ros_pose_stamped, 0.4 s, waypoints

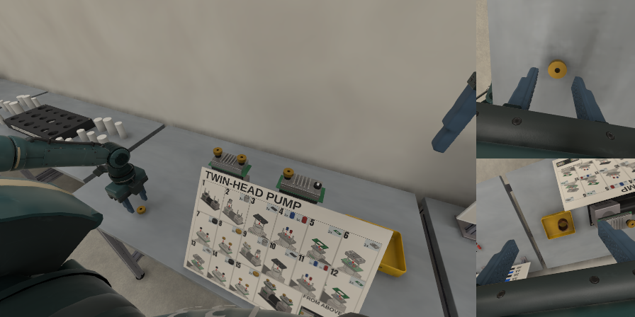R 394 -136 477, 0 0 -100, 0 100 0, 110. L 323 548 52, -1 0 -100, 100 5 -1, 47. Base. Head 29 40. Camera 104 41 615, 67 37 -64, 48 -88 0
right_pose: {position: {x: 0.3937, y: -0.1362, z: 0.4770}, orientation: {x: 0.000, y: 1.000, z: -0.001, w: 0.000}}
right_gripper: {position: 0.1100}
left_pose: {position: {x: 0.3227, y: 0.5482, z: 0.0519}, orientation: {x: -0.689, y: -0.724, z: 0.002, w: 0.005}}
left_gripper: {position: 0.0472}
base: {forward: 0.0000, left: 0.0000, turn_left: 0.000}
head: {pan: 0.498, tilt: 0.700}

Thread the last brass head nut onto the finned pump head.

right_pose: {position: {x: 0.3936, y: -0.1364, z: 0.4769}, orientation: {x: 0.000, y: 1.000, z: -0.001, w: 0.000}}
left_pose: {position: {x: 0.3255, y: 0.5491, z: 0.0143}, orientation: {x: -0.690, y: -0.724, z: 0.000, w: 0.005}}
base: {forward: 0.0000, left: -0.0001, turn_left: 0.000}
